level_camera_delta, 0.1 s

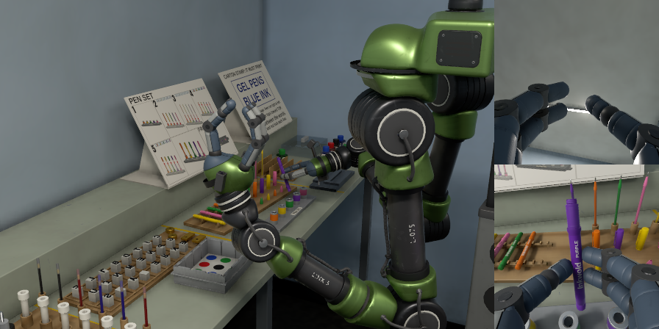R 122 575 1715, -83 38 41, 45 2 89, 8, tips 0 -12 145, 12 13 147, -12 13 146. L -13 197 918, 17 -97 -14, -92 -21 34, 16, tips 0 17 145, 12 -16 146, -12 -16 147. Base. Camera 1545, 0 30 95, 100 0 0

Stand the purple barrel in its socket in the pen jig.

R556489508519500535492t500503499i500498499m500499499 L499500500500500500500t500500500i500500500m500500500 B500500500
